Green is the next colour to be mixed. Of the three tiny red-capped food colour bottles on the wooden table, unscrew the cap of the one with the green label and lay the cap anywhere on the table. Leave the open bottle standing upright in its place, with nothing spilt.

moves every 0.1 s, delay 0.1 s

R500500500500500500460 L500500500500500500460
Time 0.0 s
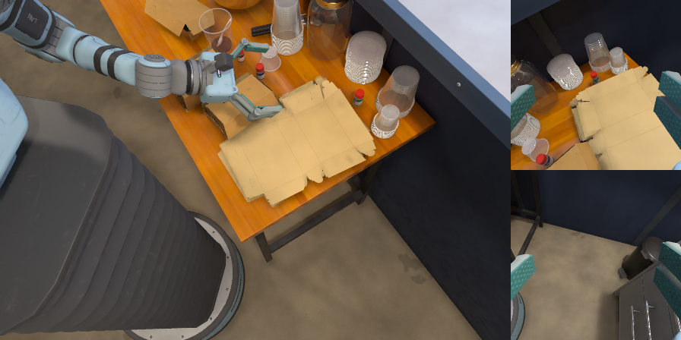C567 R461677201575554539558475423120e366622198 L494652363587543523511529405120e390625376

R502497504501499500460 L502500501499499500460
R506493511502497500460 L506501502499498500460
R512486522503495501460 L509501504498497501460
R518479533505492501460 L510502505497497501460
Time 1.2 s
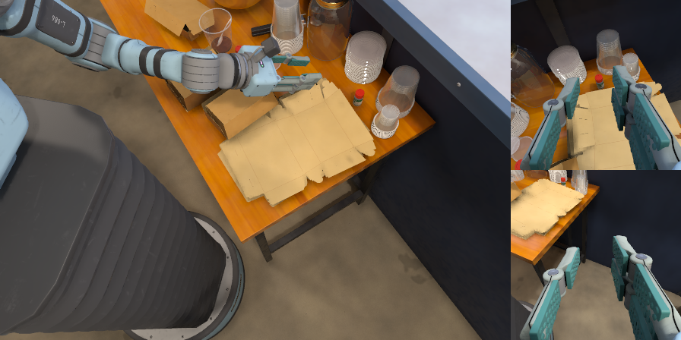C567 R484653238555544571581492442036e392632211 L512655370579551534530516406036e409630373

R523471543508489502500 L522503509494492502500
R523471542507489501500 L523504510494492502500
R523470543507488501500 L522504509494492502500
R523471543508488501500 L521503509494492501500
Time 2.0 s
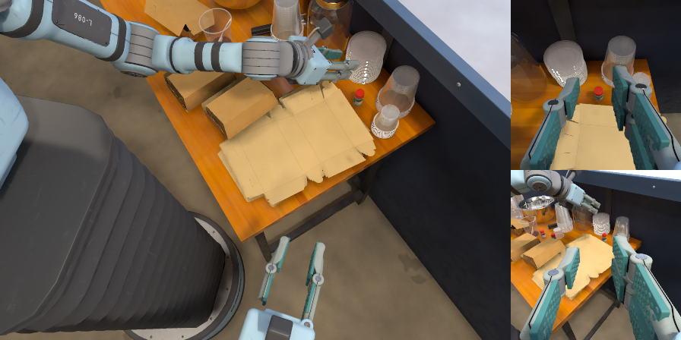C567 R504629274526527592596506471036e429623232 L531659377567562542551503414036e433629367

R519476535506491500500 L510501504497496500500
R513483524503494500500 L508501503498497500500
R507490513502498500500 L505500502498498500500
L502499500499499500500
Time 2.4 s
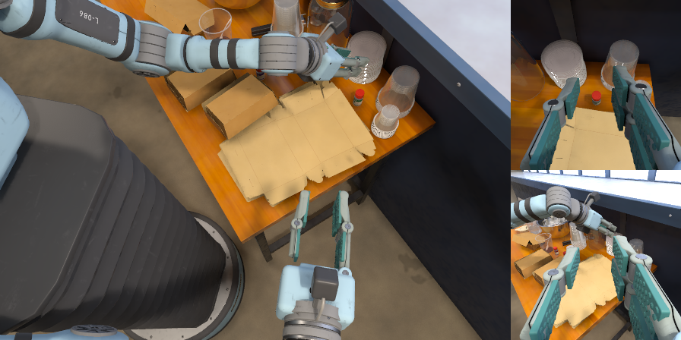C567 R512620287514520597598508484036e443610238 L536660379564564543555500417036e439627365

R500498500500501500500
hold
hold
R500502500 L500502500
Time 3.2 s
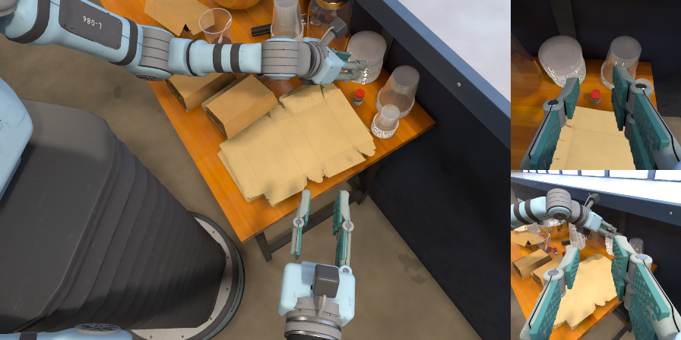C567 R512624287515520597598508483036e443611238 L536664379564564543556500417036e440630365

R500524500e501521500 L500524500e500522499
R500521500e501521500 L500521499e500521500
R500519500e501520500 L500519499e500521500
R500519500e501520500 L500519500e501520500
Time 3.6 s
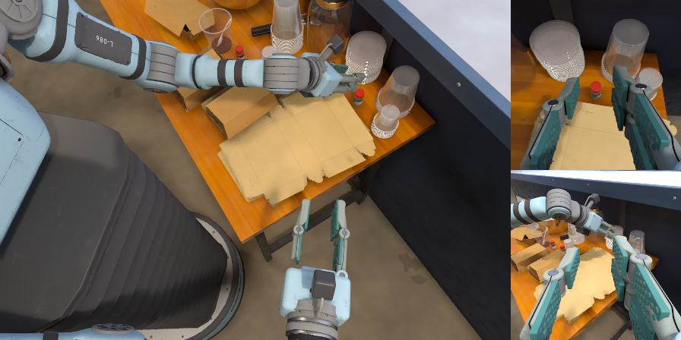C567 R512635287515520597598508483036e444620238 L536675379564564543556500417036e440639364

R500519500e501520500 L500519500e500521501
R500519500e500521500 L500519500e500521501
R499521500e500521500 L500521500e500522500
R499520500e500521500 L500520500e500521500
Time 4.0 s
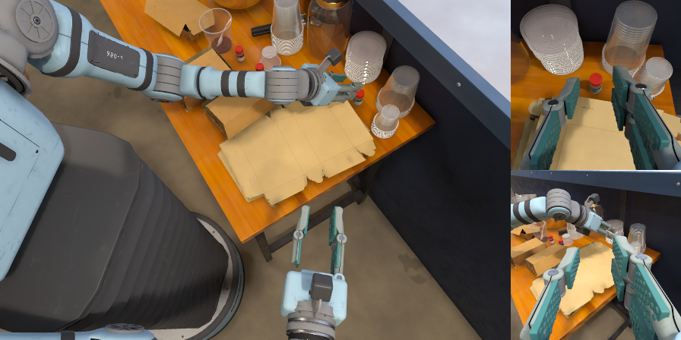C567 R512643287515520597598508483036e444629238 L536683379564564543556500417036e440648365

R500517499e501520500 L500517500e500520501
R500513499e501519500 L499512500e501519502
Re501512500 L499507500e501512502
L500501500
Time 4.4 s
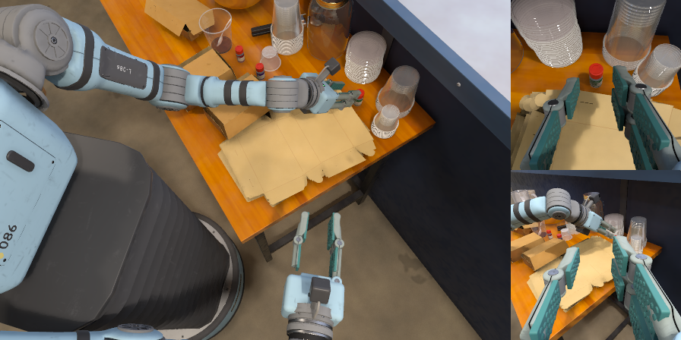C567 R512650287515520597598509483036e444638238 L536690379564564543556500417036e440656365

hold
hold
hold
R500501500 L505506504
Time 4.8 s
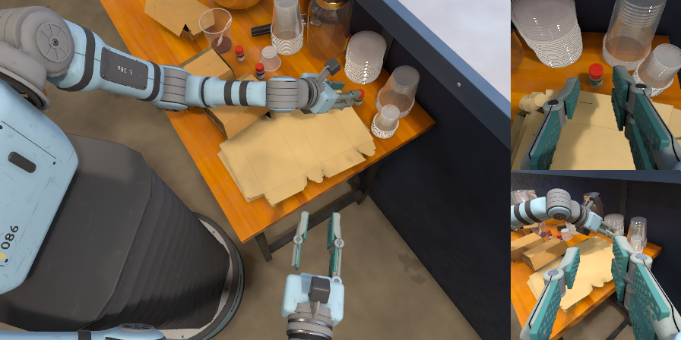C567 R512650287515520597598508483036e444639238 L536690379564564543556500417036e440657365

L511512508
L516517511
L518520512
L517518511
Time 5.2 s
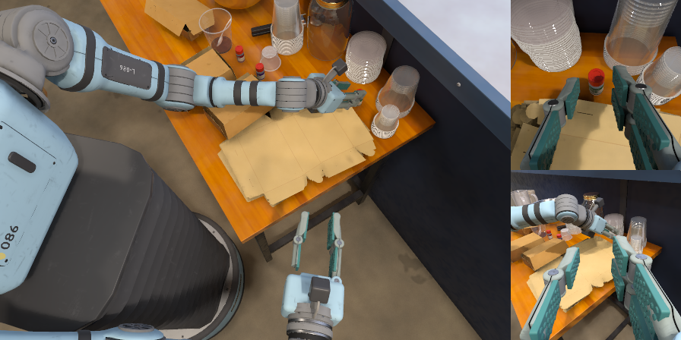C567 R512650287515520597598508483036e444639238 L541695383564564543556500417036e444656364

L513514508
L509510506
R499500500 L505507504
L503503502
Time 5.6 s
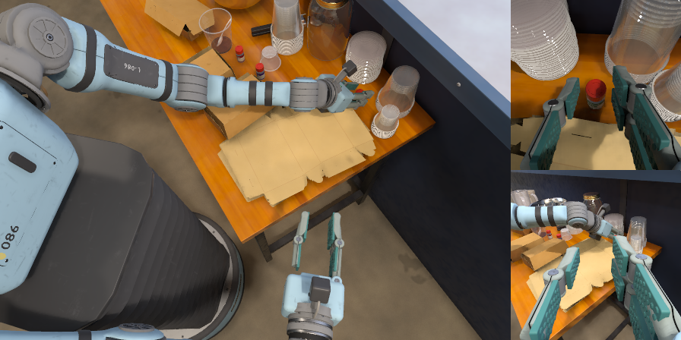C567 R512650287515520597598508483036e443639238 L547701386564564543556500417036e451653361

hold
hold
L499500499500500500464
hold
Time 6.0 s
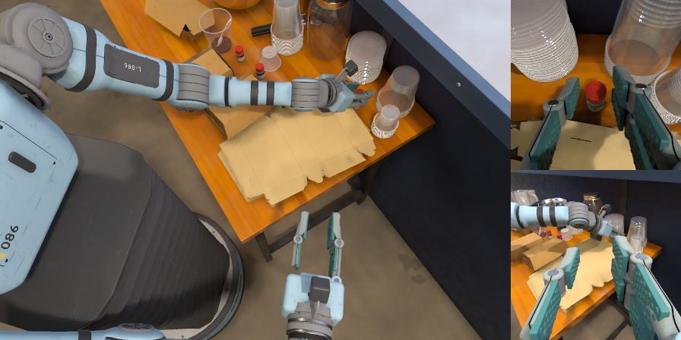C567 R512650287515520597598508483036e443639238 L547701386564564543556500417035e452652361

L500500500
hold
hold
hold
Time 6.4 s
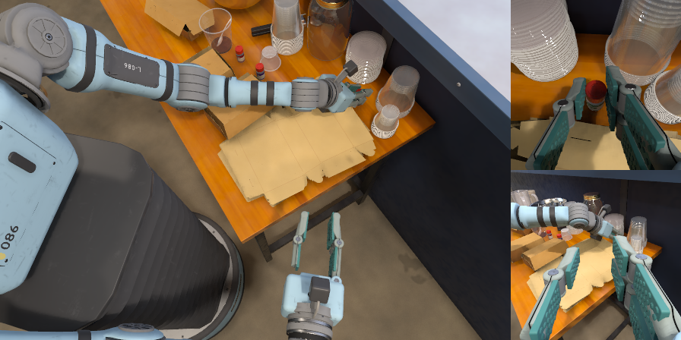C567 R512650287515520597598508483036e443639238 L547701386564564543556500417021e452652361

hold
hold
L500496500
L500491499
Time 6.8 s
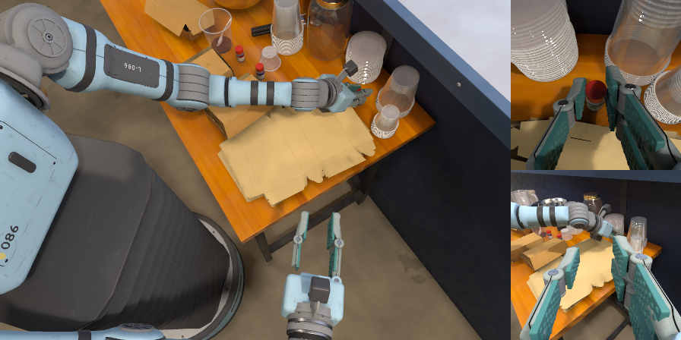C567 R512650287515520597598508483036e443639238 L547701386564564543556500417021e452652361

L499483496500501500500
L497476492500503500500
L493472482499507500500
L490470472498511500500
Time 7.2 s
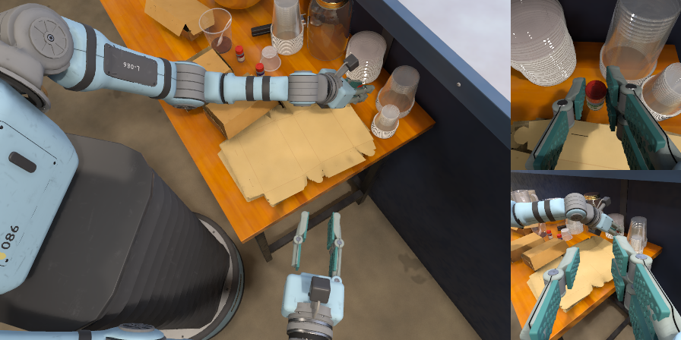C567 R512650287515520597598508483036e444639238 L546693384565564540553499415022e449653363

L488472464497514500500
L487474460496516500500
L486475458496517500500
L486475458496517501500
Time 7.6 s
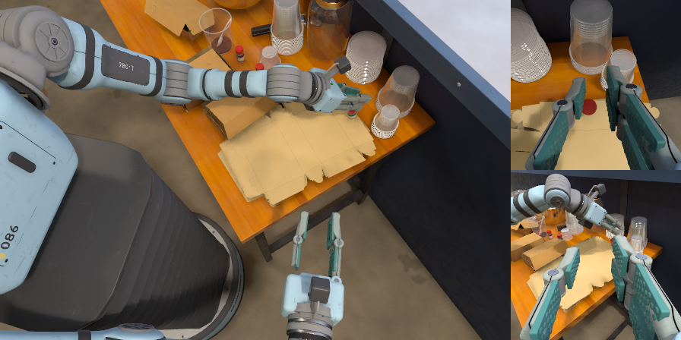C567 R512650287515520597598508483036e444639238 L540681369572565524535496406022e442655367

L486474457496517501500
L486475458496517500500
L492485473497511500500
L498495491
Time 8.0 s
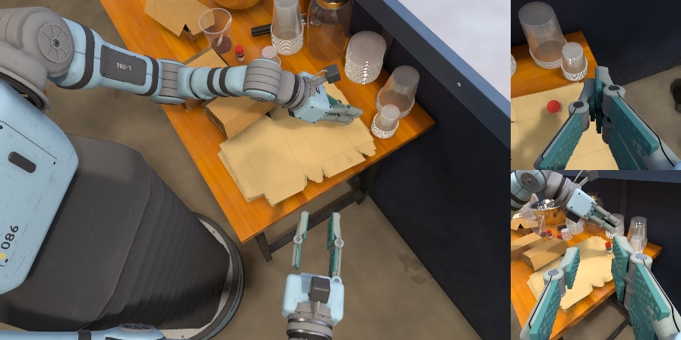C567 R512650287515520597598508483036e444639238 L534671352575566504513492401000e439656369

hold
L500500500500500500536
L499504503501499499500
L497508508502497497500
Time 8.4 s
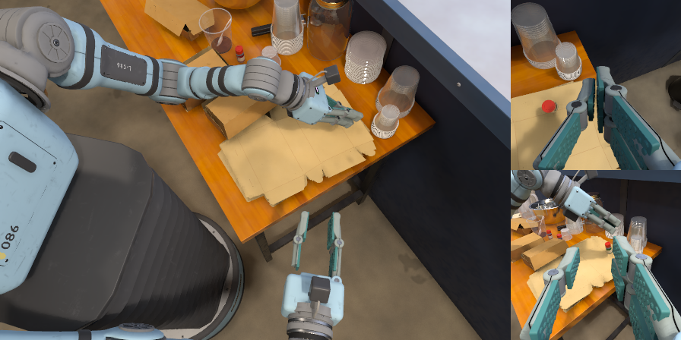C567 R512650287515520597598508483036e443639238 L534671351575566503512491401007e439656368

L494516516504494494500
L492524523506491492500
L491529528507489491500
L490530529507489490500
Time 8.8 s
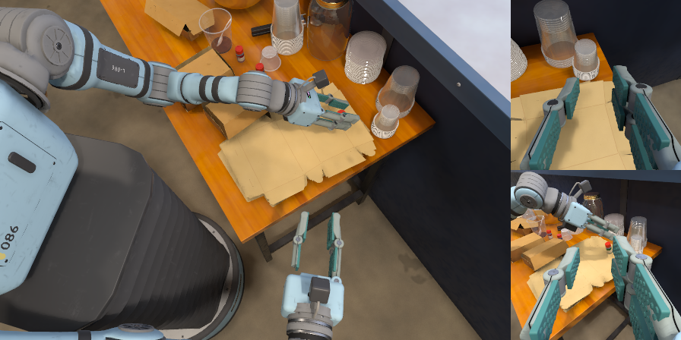C567 R512650287515520597598508483036e443639238 L532679359580559514521496402036e432659369

L490525523507491491500
L492517515505494494500
L496509508503496497500
L498504503
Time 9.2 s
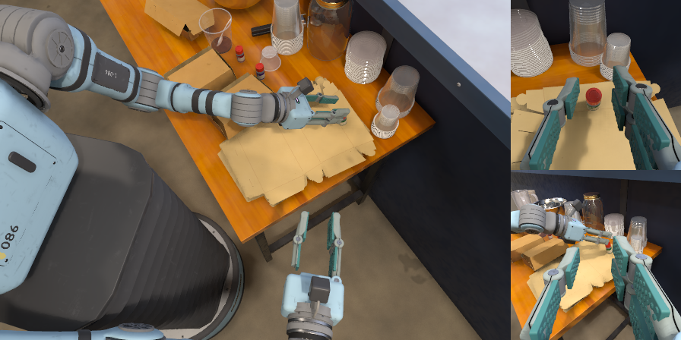C567 R512650287515520597598508483036e443639238 L528688367583549527531500405036e423661368

hold
L500500500
hold
L502503501
L504508501
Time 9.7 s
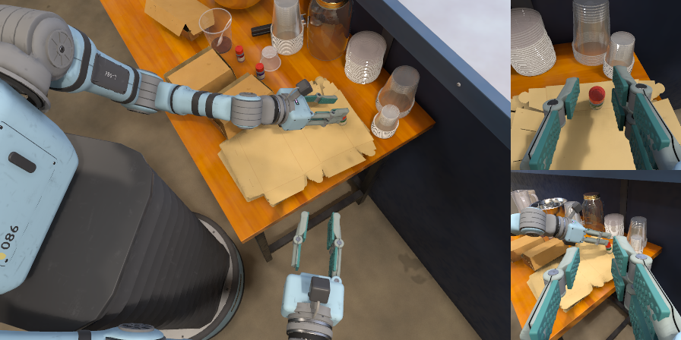C567 R512650287515520597598508483036e443639238 L528688368583548529532501405036e423662367

L507513501501500499500
L508516502
L507516502
L506513502
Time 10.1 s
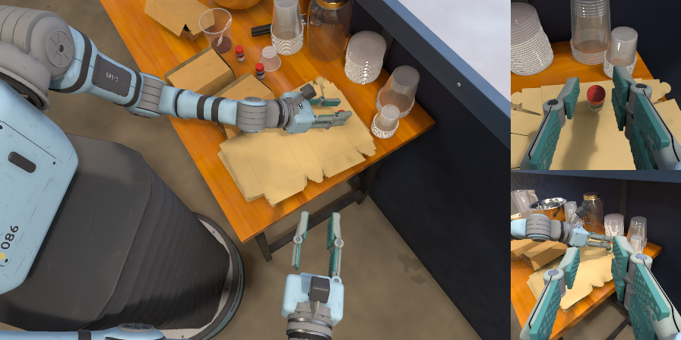C567 R512650287515520597598508483036e443639238 L531693368583547529532501405036e425662365

L504510501
L503507501
L501504501
hold
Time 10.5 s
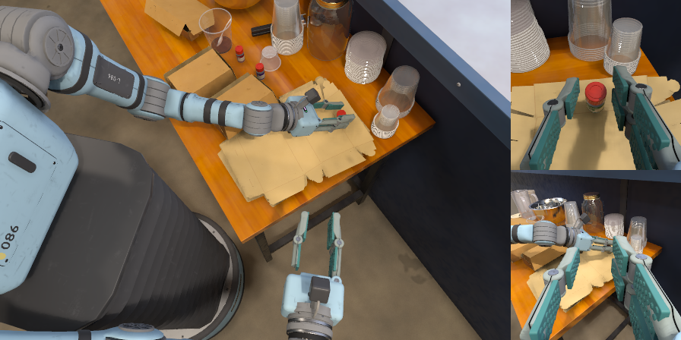C567 R512650287515520597598508483036e443639238 L534698369584547529532501405036e427662363

hold
L500500500500500500464
hold
hold
hold
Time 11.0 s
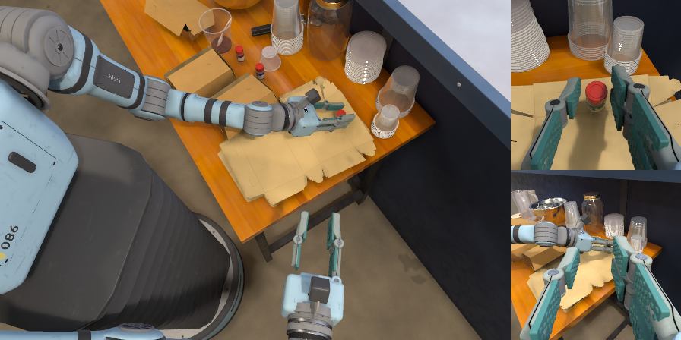C567 R512650287515520597598508483036e443639238 L534698369584547529532501405027e427662363

hold
hold
hold
hold
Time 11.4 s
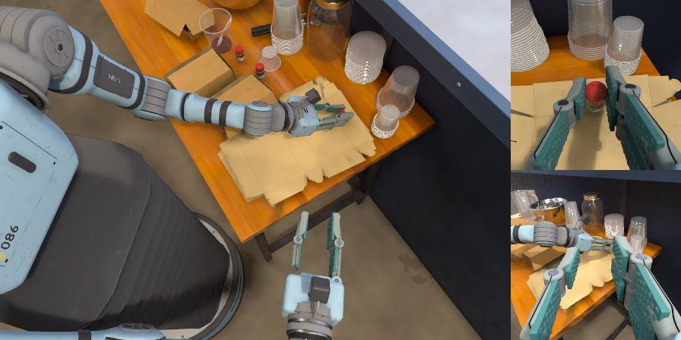C567 R512650287515520597598508483036e443639238 L534698369584547529532501405021e427662363

L500496499
L499490499
L499481496500501501500
L498473491500503501500
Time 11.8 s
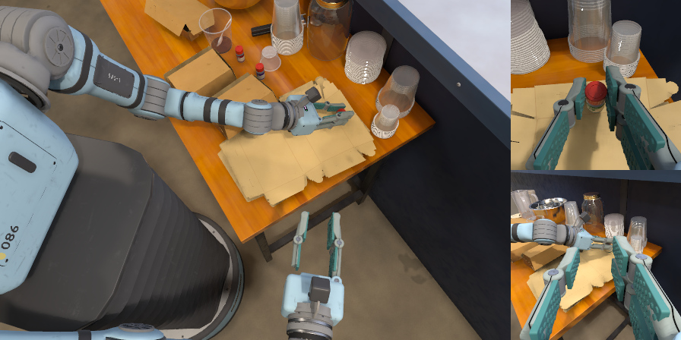C567 R512650287515520597598508483036e443639238 L533696369583547529532501405021e427662363

L496468481498507502500
L493466470497511503500
L492467462496515503500
L491469459496516504500
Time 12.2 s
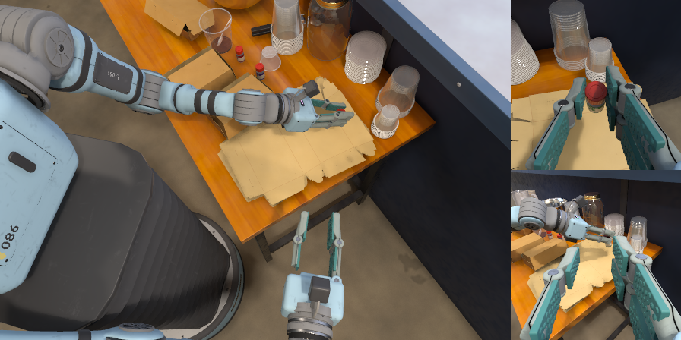C567 R512650287515520597598508483036e444639238 L531682360584551518521500402021e425661367

L491468457495517504500
L491469458495517504500
L491469458495517505500
L490468457495518505500
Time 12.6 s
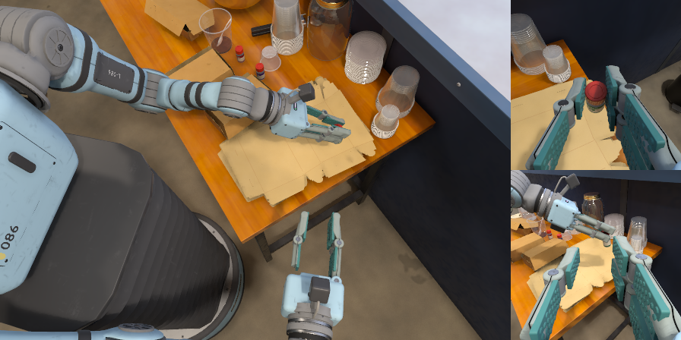C567 R512650287515520597598508483036e444639238 L526669342583556496499495400021e427661367

L490469458495518505500
L490469457495517505500
L490468456495517505500
L490468457495517505500
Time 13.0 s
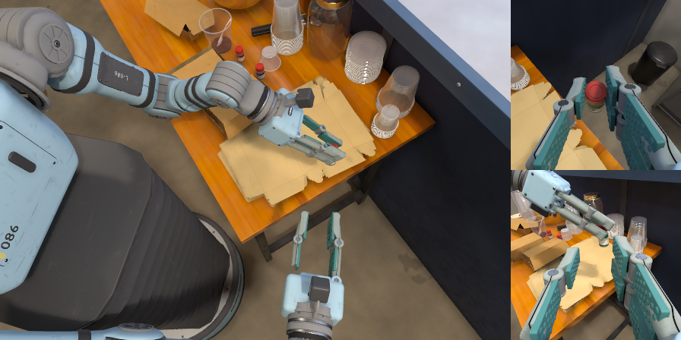C567 R512650287515520597598508483036e443639238 L521656324575561474476488404021e435660362

L490469459495517504500
L490470461495516504500
L492477469496512503500
L495485480497508503500
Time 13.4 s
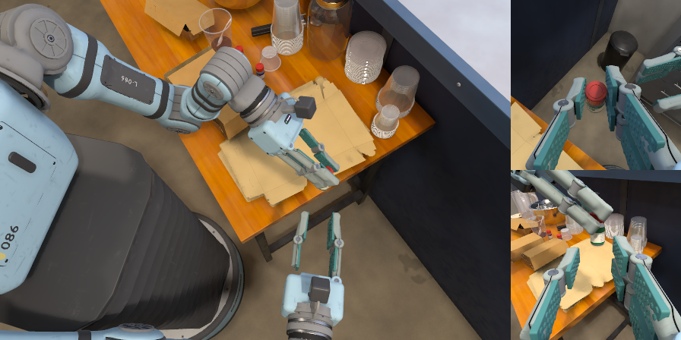C567 R512650287515520597598508483036e443639238 L516644308563563455457481412021e447657352

L498492490
hold
L500499500500501500500
hold
